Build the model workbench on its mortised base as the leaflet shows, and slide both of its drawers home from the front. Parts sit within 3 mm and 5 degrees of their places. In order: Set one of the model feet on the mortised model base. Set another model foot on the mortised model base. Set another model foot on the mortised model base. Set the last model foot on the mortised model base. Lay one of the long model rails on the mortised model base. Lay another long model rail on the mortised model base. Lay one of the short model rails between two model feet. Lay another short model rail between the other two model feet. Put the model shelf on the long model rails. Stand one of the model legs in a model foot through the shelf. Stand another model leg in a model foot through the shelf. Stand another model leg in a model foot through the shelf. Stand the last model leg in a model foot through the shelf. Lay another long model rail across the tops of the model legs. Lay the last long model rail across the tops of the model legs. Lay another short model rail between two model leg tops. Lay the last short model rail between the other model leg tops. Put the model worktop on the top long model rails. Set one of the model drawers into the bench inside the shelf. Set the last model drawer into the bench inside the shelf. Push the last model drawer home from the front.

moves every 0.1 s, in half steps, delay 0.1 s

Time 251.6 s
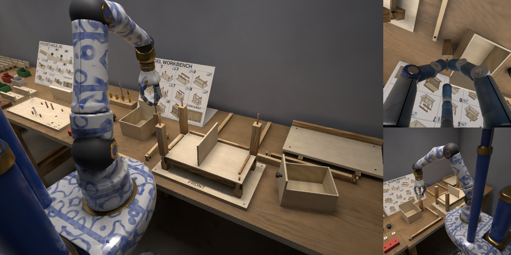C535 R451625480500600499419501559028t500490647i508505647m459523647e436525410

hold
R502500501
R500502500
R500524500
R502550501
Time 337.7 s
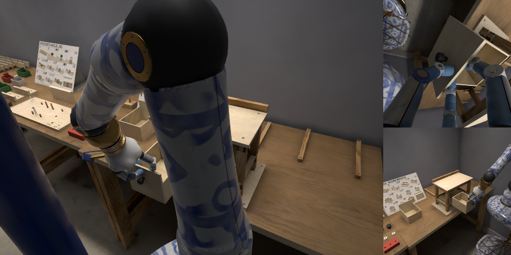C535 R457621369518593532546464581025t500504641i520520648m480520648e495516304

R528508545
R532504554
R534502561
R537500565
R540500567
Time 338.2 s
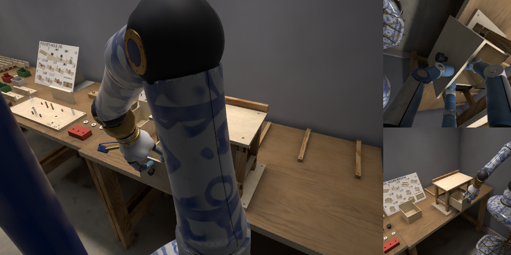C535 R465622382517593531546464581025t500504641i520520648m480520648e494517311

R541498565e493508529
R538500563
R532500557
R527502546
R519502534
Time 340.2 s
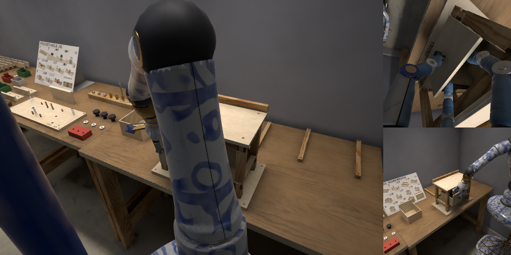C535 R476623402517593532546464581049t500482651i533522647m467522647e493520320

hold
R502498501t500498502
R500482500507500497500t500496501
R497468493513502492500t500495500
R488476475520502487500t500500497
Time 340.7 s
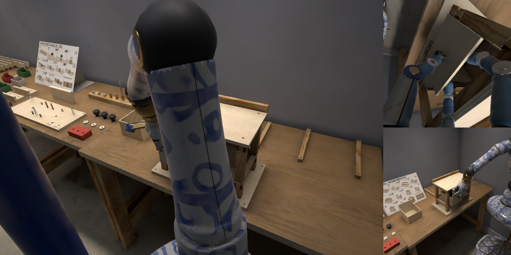C535 R476620402520591536545459579051t500479653i533522647m468522647e493519318

R478498464524500485500t500504497m500499500
R483528472524500485500t500507497i501499500m499499500
R494548491523500486500t500507497i501498500m499498500
R507540514515500491500
R516522530508500495500t500503498m499499500
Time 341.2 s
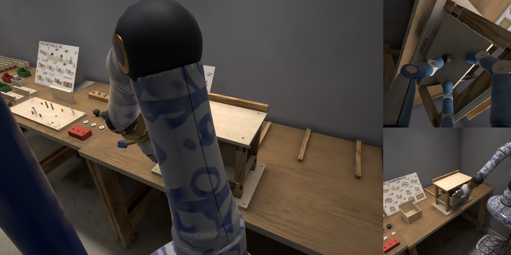C535 R474626398530580553539439569045t500486648i534520647m467520647e488520317

R523508539t500502499
R524502540
R518500531
R513498520
R508498510
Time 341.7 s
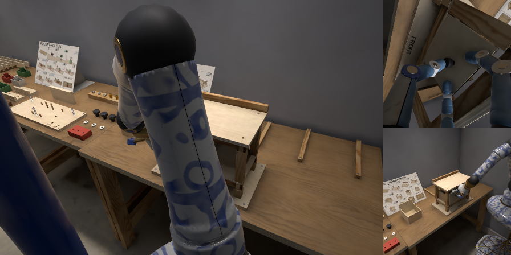C535 R478627407530579553539439569044t500488647i534520647m466519647e487521321

hold
hold
R500500500
R498500499
R495500492
R489498483
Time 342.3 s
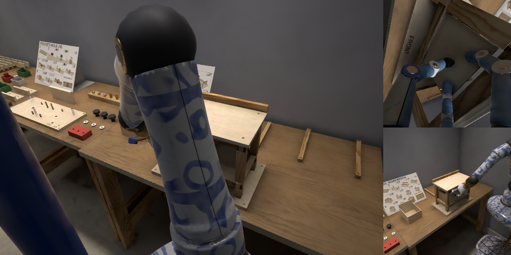C535 R478627407530579554539438568044t500488647i534520647m466519647e487521321

R484492470
R481484464
R481464466
R486442477
R493422488
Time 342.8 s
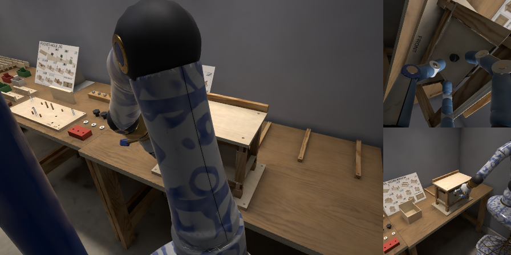C535 R474619399530579554539438568044t500488647i534520647m466520647e490518313

R498412496500500500500
R500420500
R500436500
R499464502
hold
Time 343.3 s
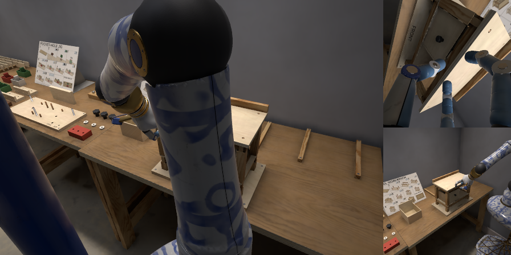C535 R474602398530579554539438568044t500488647i534520647m466520647e496516305

hold
hold
R500498500
B501504500
B503510500
B505517500
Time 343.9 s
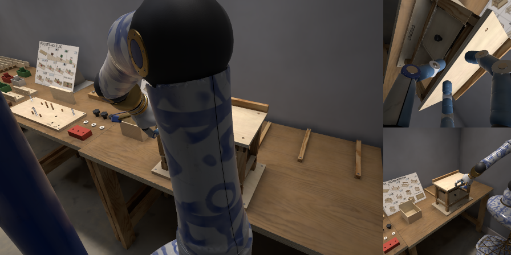C535 R473601399530579554539438568044t500488647i534520647m466520647e494516306

B507524500
R500500500 B509531500
B511537500
B513542501
B514547501
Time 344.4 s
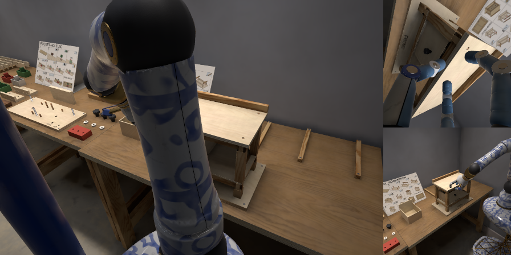C535 R462601411530579554539438568044t500488647i534520647m466520647e482516319

B515552500
B517556500
B517557500
B518559500
B518560501
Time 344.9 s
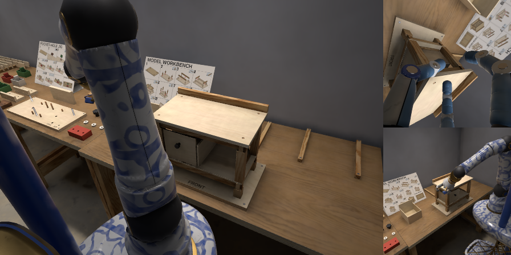C535 R441602432530579554539438568044t500488647i534520647m466520647e461516341

B518560501
B517558500
B517556500
B516553501
B515550501
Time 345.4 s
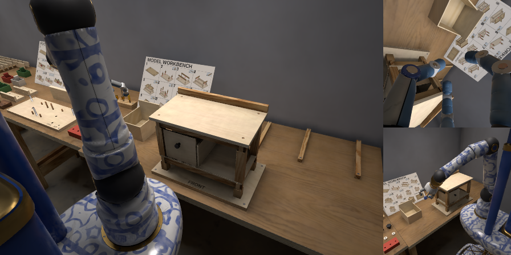C535 R419601455530579554539438568044t500488647i534520647m466520647e439516363

B513544500
B512540500
B510533500
B508527500
B506519500
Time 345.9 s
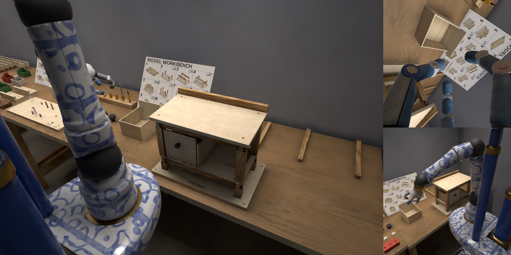C535 R403602472530579554539438569044t500488647i534520647m466520647e425516378

B504513500
hold
hold
hold
hold
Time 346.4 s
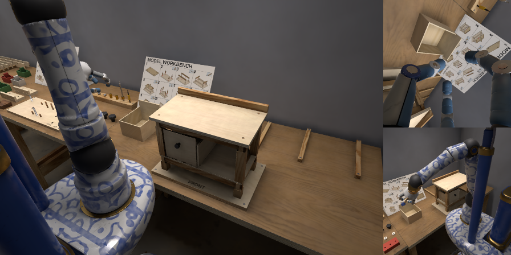C535 R400601474530579554539438568044t500488647i534520647m466520647e423516380

hold
R507504507493488493500t500489500i495497500m505497500
R516512515483472486500i490494500m510494500
R524520525473456480500i489493500m511494500
R530524531468446476500i490494500m510494500
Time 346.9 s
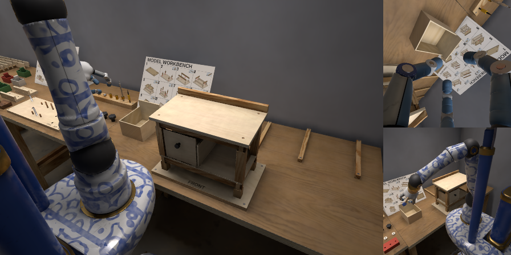C535 R402603476528581551525442578041t500479647i528516647m472516647e423516383

R533524534466440475500t500505497i495497497m505497497
R532524535466438475500t500500499i498499500m502499500
R531524533469436477500t500499500i498499500m502499500
R533526534468434479500
R533526534470432480500
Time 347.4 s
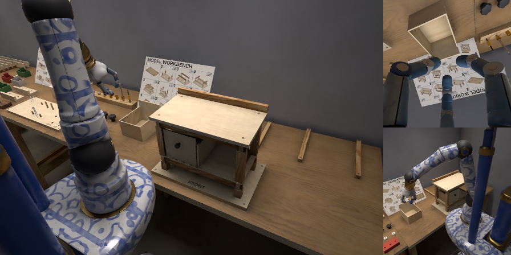C535 R410610484522589540467469589031t500478646i521512646m479512647e423519393

R532526535471430483500
R532526535471430486500
R532524535473430487500
R531526533476430489500
R531526533476430489500
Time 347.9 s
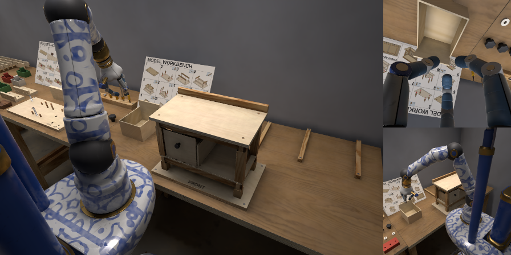C535 R418617493514595526417497555029t500478646i520511646m480511647e428524407

R531526533477428492500
R532526535477428495500
R533526534479428498500
R533526534481428500500
R531526533483426501500
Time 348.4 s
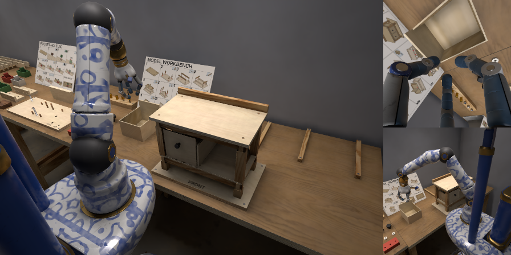C535 R426624502507599512401507493029t500478646i520511646m480511647e437534421

R530526534483426503500
R532528535483426503500
R532528535484428506500
R531526533487430508500
R529526529489436509500
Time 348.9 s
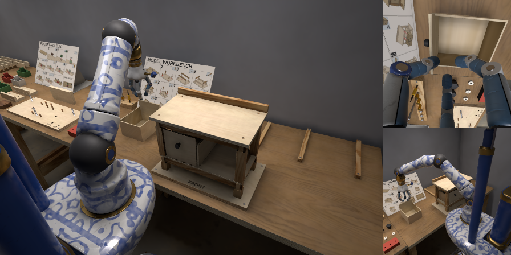C535 R434631511499600498426498432029t500478646i520511646m480511647e447550435

R520524520493452507500
R510522514497470505500
R506512506
R503504499500496500500
R500500500
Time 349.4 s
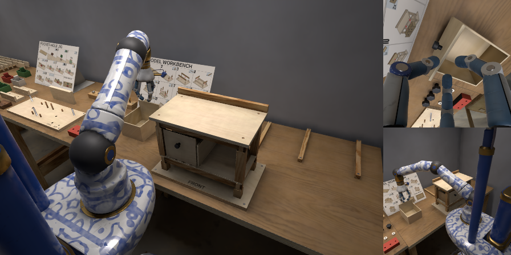C535 R438636515495600492451491413029t500478646i520511646m480511647e449558440

hold
hold
R502520501
R502540504500502500500
R503544507
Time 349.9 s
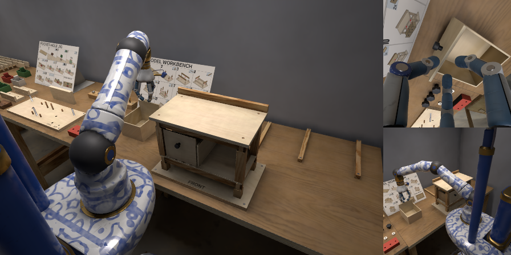C535 R438639515496600492451491413029t500478646i520511646m480511647e449560441

R503534507
R502520504
hold
hold
hold
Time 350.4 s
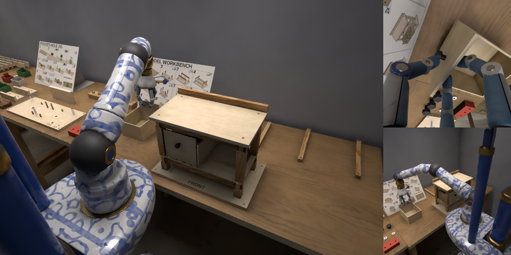C535 R438645516496600492451491414029t500478646i520511646m481512647e450563443

Rt500513499
Rt500514498
Rt500515496
Rt500515494
Rt500515494
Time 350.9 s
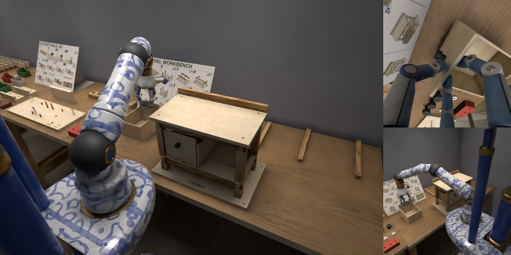C535 R438645516496600492451491414020t500492644i520512646m481512647e450563442

Rt500515494
Rt500515494
Rt500516492
Rt500517490
Rt500517488
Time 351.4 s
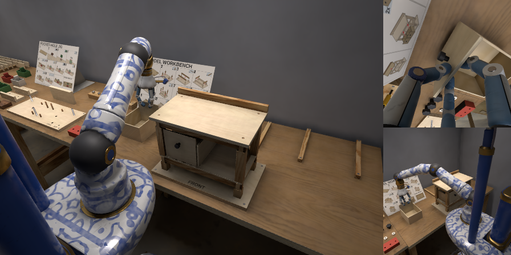C535 R438645516496600492451491414020t500501643i520518647m480518647e450563442

Rt500515489i500493499m500493499
hold
R500496500
R500478500
R500458500
R501438498
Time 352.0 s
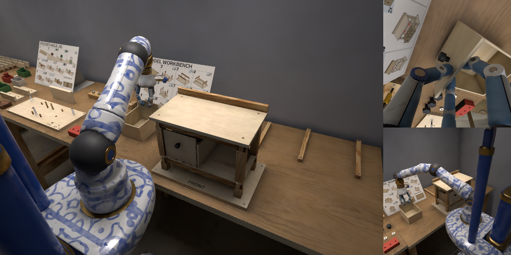C535 R438641516496600492451491414022t500502643i520519647m480519647e449562442

R501428498
R500432500
R498450499
R498472499
hold
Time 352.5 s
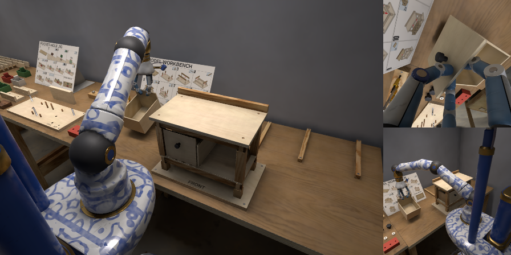C535 R438627516496600493450492414023t500503642i520519647m480519647e448557440

hold
hold
hold
hold
B493503500
B481506500
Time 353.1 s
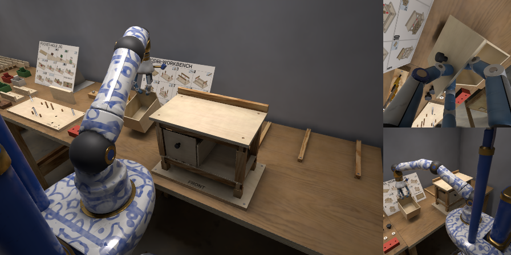C535 R438627516496600493451491414023t500503642i520520647m480520647e447558439

B468510500
B459513500
B455515500
R500498500 B455514500
B460512500
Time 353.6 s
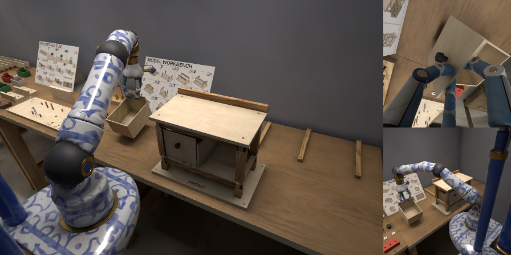C535 R423627503496600493451491414023t500503642i520520647m480520647e431558425

B468510499
B482506500
hold
hold
hold
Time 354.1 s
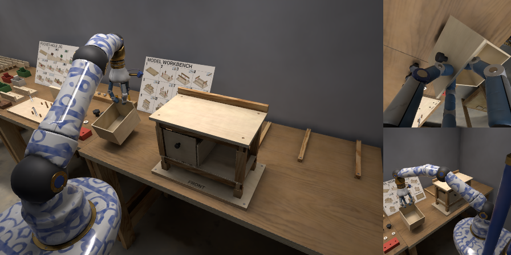C535 R415627495496600493450491414023t500503642i520520647m480520647e425558419

hold
hold
hold
hold
hold
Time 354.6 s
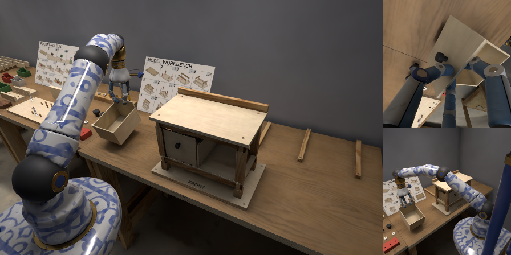C535 R415627495496600493451491414024t500503642i520520647m480520647e425558419

R508472488500506500500
R517444475501516498500
R531424449502532497500
R543418428503546495500
R552414417503554495500
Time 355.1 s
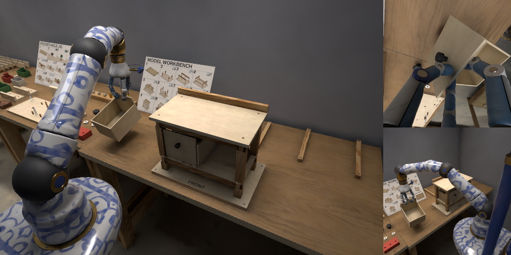C535 R420616488497600495437494423023t500503642i520520647m480520647e428543407

R555412414503556495500
R553412415503554495500
R552412414503554495500
R552412414504554498500
R552414417506554499500
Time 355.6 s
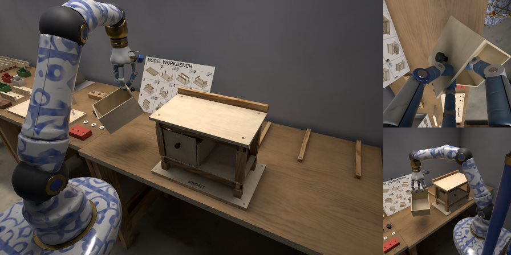C535 R434594466501600502408501462023t500503642i520520647m480520647e425524382

R552414417506556499500
R555416414506556499500
R556424408507558500500
R561434404509562501500
R563446398509566501500
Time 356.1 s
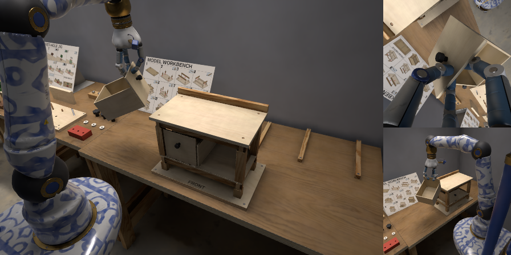C535 R448573444504600508401503512024t500504642i520520647m480520647e416516361

R565458394509568504500
R568466394511570505500
R569468392511570505500
R569468392511570505500
R568470394513568506500
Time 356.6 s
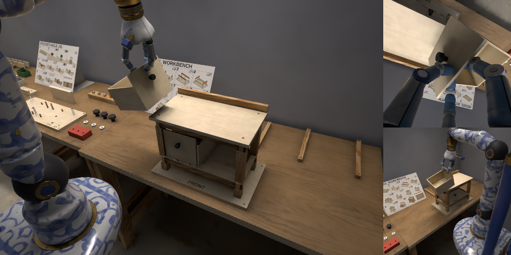C535 R466563416508598515427495568023t500503642i520520647m480520647e406515347

R569478392514568507500
R568488389516570508500
R559504385516570508500
R547518382517568511500
R531524377518568512500
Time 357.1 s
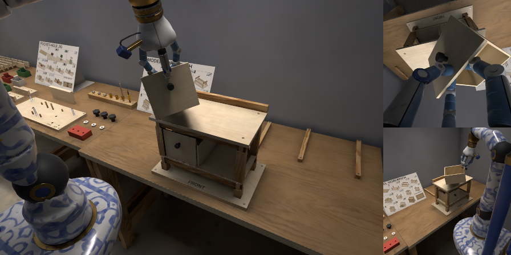C535 R482561388513596523481479596024t500503642i520520647m480520647e401515342

R521526375518568512500
R512526376517566514500
R511530382516560513500
R508544415512544510500
R505562448507528507500
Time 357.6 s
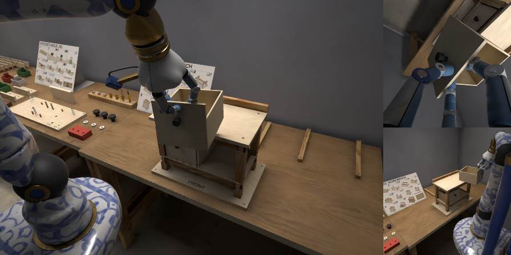C535 R488570355517594531541465584024t500504642i520520647m480520648e396516340

R502572479
R500572493
R498572499
R500570500
R499570502
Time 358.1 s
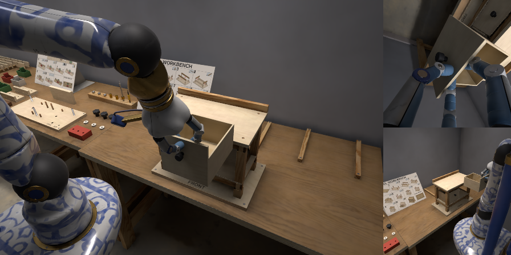C535 R488588353517594531546465581024t500503642i520520647m480520648e398515341

R499570502
R500572500
R500572500
R500570500
R498570499
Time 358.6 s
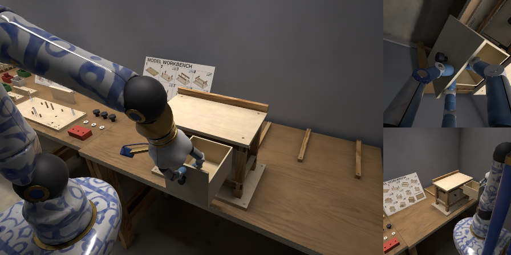C535 R488607353516594531546465582024t500503642i520520647m480520648e405515342

R498564499
R500554500
R500530500
hold
R498498499
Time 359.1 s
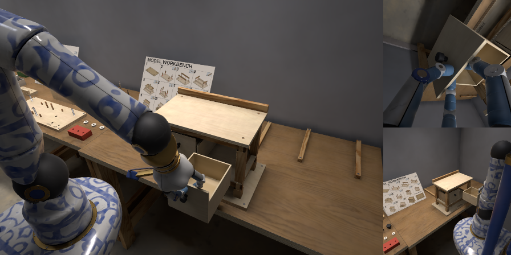C535 R488621353517594531546465582024t500504642i520520647m480520648e412515344

R500498500501502498500
R500498500
hold
hold
hold
